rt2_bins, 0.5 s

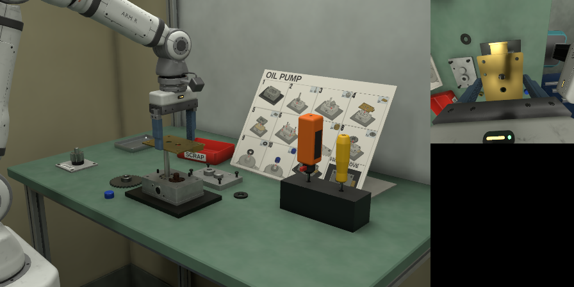R 511 -23 154, 0 1 -100, -100 -9 0, 90. Camera -182 -963 491, 63 72 -29, 75 -66 -2

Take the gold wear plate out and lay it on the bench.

0 135 48 115 128 128 128 70
